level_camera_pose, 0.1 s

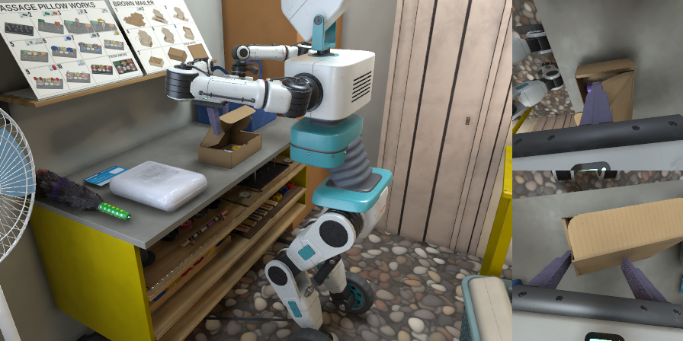R -96 468 1592, -11 98 -18, -73 -20 -66, 101. L -158 475 1411, 12 97 21, -87 0 50, 0. Base. Camera 624, -1 42 91, 100 2 0
R476617648489598482427480434101 L460619603512597521413500550000 B500500500

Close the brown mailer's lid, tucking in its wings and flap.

R478623647490598482427480434100 L463625601512597521413500550000
